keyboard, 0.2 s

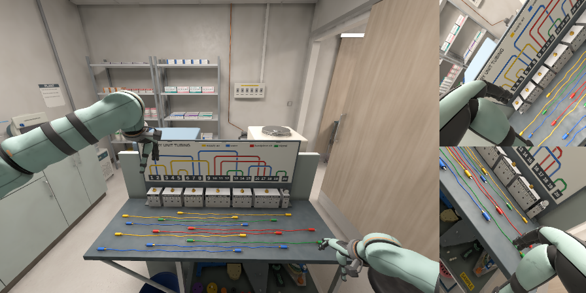R 382 572 365, 0 100 0, -14 0 99, 81, tips 13 -10 103, 18 89 104, 3 90 105. L -223 244 458, -12 99 -8, -3 -9 -100, 81, tips 13 10 103, 18 -89 104, 3 -90 105. Base. Head -2 20. Camera 670, 0 38 93, 100 0 0

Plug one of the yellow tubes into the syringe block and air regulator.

L> d10 f88 s3 e1
